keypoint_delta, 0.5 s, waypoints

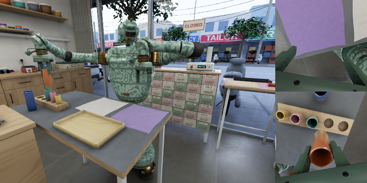R -641 118 896, 0 100 1, -99 -1 11, 43. L 30 162 745, -1 100 0, -50 -1 86, 110. Base. Camera 346, 0 28 96, 100 1 0

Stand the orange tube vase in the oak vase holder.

R459564487488500501508499499 L500500500 B500500500
